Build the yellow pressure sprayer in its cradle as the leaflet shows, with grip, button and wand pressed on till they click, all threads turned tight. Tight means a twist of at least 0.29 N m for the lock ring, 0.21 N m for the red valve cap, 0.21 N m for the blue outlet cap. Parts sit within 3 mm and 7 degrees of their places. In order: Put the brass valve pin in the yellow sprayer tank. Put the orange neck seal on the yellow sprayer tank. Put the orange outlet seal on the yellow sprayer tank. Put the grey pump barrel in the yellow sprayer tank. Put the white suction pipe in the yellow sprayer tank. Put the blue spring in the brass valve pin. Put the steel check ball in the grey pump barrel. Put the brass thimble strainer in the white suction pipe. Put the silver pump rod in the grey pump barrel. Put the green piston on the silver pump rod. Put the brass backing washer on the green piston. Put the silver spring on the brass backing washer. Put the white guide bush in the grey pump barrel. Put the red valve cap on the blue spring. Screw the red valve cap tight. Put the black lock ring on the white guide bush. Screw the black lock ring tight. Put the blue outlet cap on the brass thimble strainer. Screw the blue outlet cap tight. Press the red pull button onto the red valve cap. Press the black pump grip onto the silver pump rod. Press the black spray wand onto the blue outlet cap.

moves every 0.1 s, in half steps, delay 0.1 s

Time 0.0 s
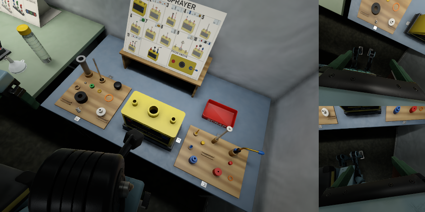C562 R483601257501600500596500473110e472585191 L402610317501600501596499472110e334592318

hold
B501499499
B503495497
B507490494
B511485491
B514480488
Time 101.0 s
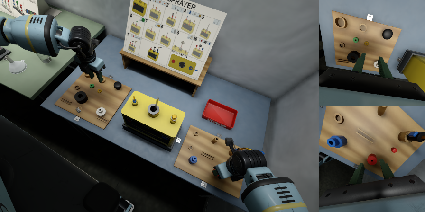C562 R575677276500600501595500532045e574592204 L437658375500600498589499455037e362588358

L440564541
L458570528
L475570517
L490556507e506518500
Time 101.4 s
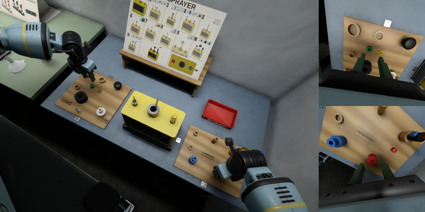C562 R575677276500600501595500532045e574592204 L422673385500600499589500455037e355594356

L499540501e510510502
L501520501
hold
L501500499
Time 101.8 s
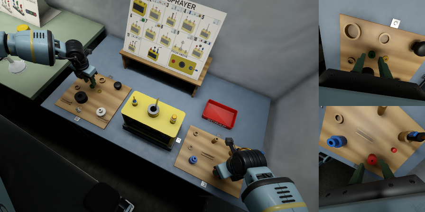C562 R575677276500600501595500532045e574592204 L420682386500600500589500455037e356597356

hold
hold
hold
L499514499
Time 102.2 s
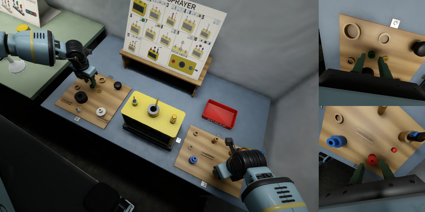C562 R575677276500600500595500532045e574592204 L420682386500600500589500455037e356597356

L500526497
L500532497
L499528499
L499518499
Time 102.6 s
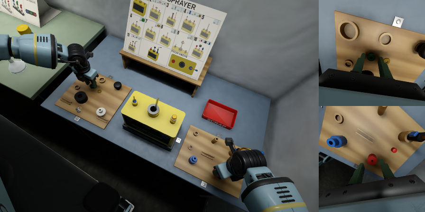C562 R575677276500600500595500532045e574592204 L420687386500600500589500455037e357599356

hold
hold
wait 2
L499500501500500500482
hold
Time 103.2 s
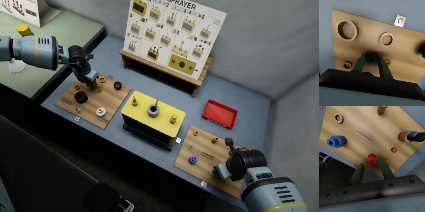C562 R575677276500600500595500532045e574592204 L420689385500600500589500455037e358600356

L500500500
hold
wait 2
L500482500
L506462497
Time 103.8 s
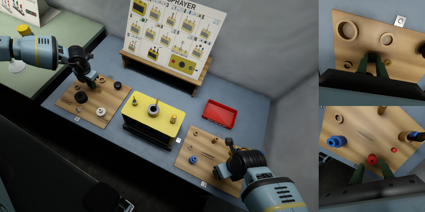C562 R575677276500600500595500532045e574592204 L420689385500600500589500455023e358600356

L520442490
L539432478
L558430466
L570434458e540470514
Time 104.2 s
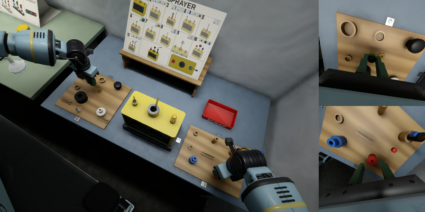C562 R575677276500600500595500532045e574592204 L425678383500600500589500455023e357596357

L573436455
L573436455
L574434456500500500500
L574436456
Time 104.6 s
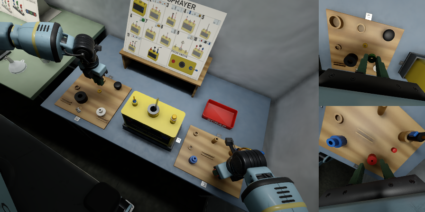C562 R575677276500600500595500532045e574592204 L440663373500600500589500455023e367590359

L575436455
L575436455e566468504
L574436456e568464500
L574436456e570464496
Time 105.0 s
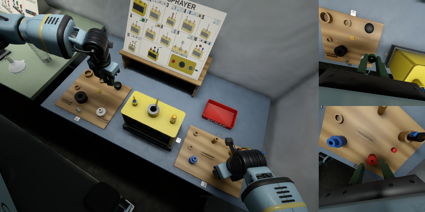C562 R575677276500600500595500532045e574592204 L456649364500600500590500455023e380584361

L574434456
L573438455
L574434456
L575436455
